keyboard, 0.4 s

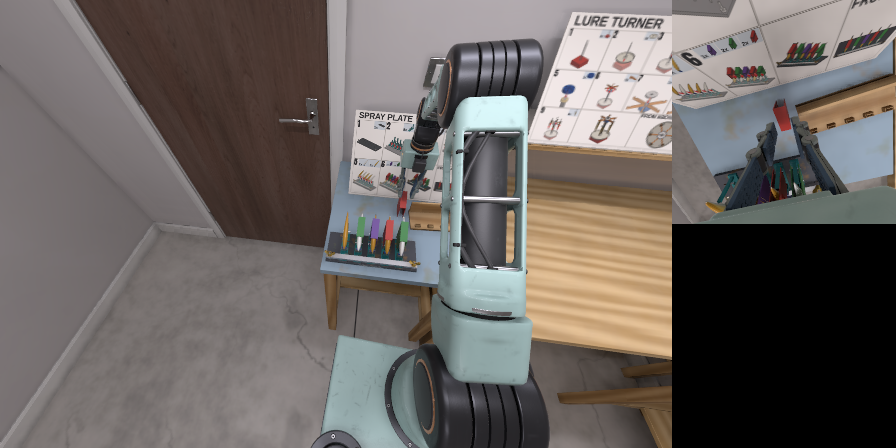R 239 628 589, 0 100 -1, 99 0 -14, 28. Base. Camera 741, 0 81 59, 100 0 0

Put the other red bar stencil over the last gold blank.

> f6
